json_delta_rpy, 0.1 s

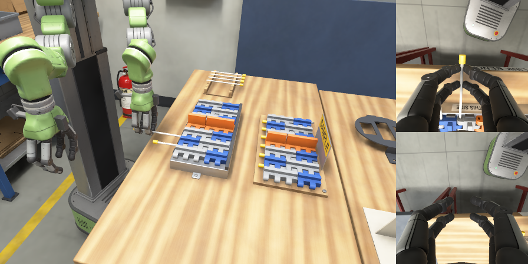R 343 -475 972, 0 0 -100, -25 97 0, 31, tips 19 -24 147, 18 24 147, -18 23 147, -18 -24 146. L 377 -174 897, 0 0 -100, -27 96 0, 2, tips 19 8 146, 18 -9 146, -18 -9 147, -18 8 147. Base. Camera 877 -775 1434, -37 73 -58, 88 47 3

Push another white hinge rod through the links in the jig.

{"right": {"grip": 0.24}, "left": {"position": {"x": 4.0, "y": 0.9, "z": 0.0}, "grip": 0.00}}
